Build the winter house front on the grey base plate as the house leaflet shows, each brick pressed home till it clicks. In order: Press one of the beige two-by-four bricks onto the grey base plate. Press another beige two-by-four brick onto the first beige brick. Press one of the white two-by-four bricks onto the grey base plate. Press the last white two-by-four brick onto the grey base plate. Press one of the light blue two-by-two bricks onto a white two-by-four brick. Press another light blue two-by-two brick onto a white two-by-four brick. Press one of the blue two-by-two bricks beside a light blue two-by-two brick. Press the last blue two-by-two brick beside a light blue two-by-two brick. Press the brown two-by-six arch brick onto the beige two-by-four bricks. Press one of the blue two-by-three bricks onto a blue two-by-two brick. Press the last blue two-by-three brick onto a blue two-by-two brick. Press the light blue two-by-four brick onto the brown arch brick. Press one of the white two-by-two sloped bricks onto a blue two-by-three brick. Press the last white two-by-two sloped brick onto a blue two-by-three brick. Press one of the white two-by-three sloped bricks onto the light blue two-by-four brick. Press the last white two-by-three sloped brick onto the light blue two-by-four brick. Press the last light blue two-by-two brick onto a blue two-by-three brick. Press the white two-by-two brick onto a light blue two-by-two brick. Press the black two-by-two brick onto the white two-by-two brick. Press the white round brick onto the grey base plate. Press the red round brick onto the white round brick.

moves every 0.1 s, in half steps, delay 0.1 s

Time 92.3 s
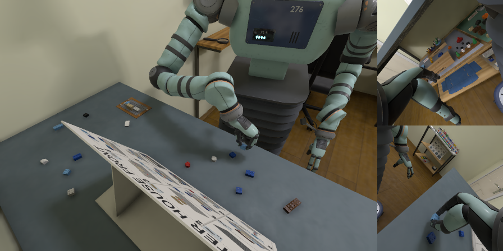C543 R536612346500600500576500435004t513527604i513550605m505537554e469585411 L617662362500600501540499592081t513510603i518411604m503410605e666584435

R404498564500550502500e461486614
R404496564502550502500e471480615
R403496562502550500500
R403498562500550500500
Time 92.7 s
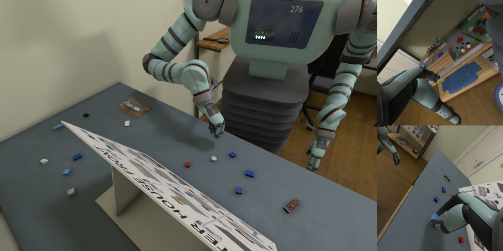C543 R514612359500600500548500412004t513527604i513550605m505537554e459582437 L617662362500600500540499592081t513510603i518411604m503410605e666584435

R404498564500550502500
R403498562500550502500e500458605
R401498562500550502500e509458600
R401498562502550502500e515454593
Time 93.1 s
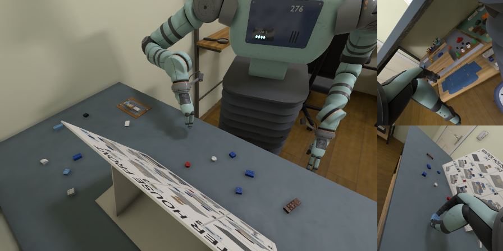C543 R493611372501600499512499401004t513527604i513550605m505537554e457573461 L617662363500600500540500592081t513510603i518411604m503410605e666584435

R402496564502550502500
R402498564500548502500
R401498562500548502500
R403498562500546502500
